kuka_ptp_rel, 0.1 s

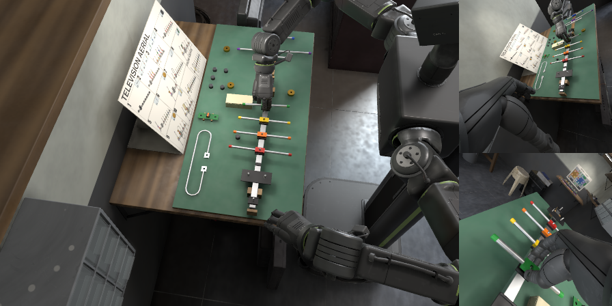R joints 93 49 -105 107 116 -49 -49, 446 -98 69, 0 0 -100, -9 100 0, 11, tips 12 27 104, 20 51 105, 7 50 105, -8 36 47, -18 35 43. L joints 47 116 -30 109 137 -74 -42, 344 419 302, 0 0 -100, -70 72 0, 81, tips 13 10 103, 18 -89 104, 3 -90 105, -11 -90 102, -24 -88 86. Torso joints 719. Base. Camera 419 700 1122, 10 -49 -87, -99 -16 -2

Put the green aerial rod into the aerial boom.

R: PTP_REL {A1 -0.20, A2 -0.07, A3 0.00, A4 -0.18, A5 -0.05, A6 0.06, A7 -0.14}
R: GRIP(0.0)
R: SET_thumb({thumb_x 0.0, thumb_y -9.0, thumb_z 4.0})
R: SET_index({index_x 0.5, index_y 4.3, index_z 1.9})
R: SET_middle({middle_x 1.1, middle_y 5.0, middle_z 3.0})
